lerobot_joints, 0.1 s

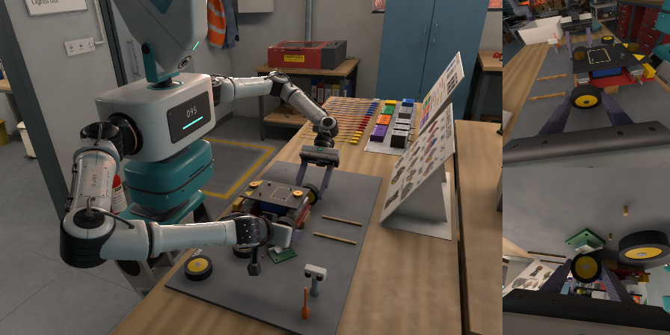R joints 77 53 -98 102 -48 38 -70, 444 -53 51, 1 82 -57, -100 2 0, 71. L joints 80 63 -101 95 144 -54 90, 447 163 51, -2 -82 -57, -100 2 0, 70. Torso joints 368. Base. Camera 732 -789 658, -41 79 -46, 90 43 -5
{"right_j1.pos": 77.5, "right_j2.pos": 53.1, "right_j3.pos": -98.2, "right_j4.pos": 102.5, "right_j5.pos": -48.4, "right_j6.pos": 38.4, "right_j7.pos": -69.9, "right_grip.pos": 55, "left_j1.pos": 80.4, "left_j2.pos": 63.4, "left_j3.pos": -101.5, "left_j4.pos": 94.5, "left_j5.pos": 144.2, "left_j6.pos": -53.5, "left_j7.pos": 90.3, "left_grip.pos": 55, "t1.pos": 368.1, "forward.pos": 0.0, "left.pos": 0.0, "turn_left.pos": 0.0}

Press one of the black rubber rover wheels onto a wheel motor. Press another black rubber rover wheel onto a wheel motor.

{"right_j1.pos": 77.6, "right_j2.pos": 52.9, "right_j3.pos": -98.1, "right_j4.pos": 102.3, "right_j5.pos": -48.3, "right_j6.pos": 38.5, "right_j7.pos": -69.8, "right_grip.pos": 47, "left_j1.pos": 80.9, "left_j2.pos": 63.1, "left_j3.pos": -101.7, "left_j4.pos": 94.7, "left_j5.pos": 143.6, "left_j6.pos": -53.4, "left_j7.pos": 91.2, "left_grip.pos": 47, "t1.pos": 368.2, "forward.pos": 0.0, "left.pos": 0.0, "turn_left.pos": 0.0}
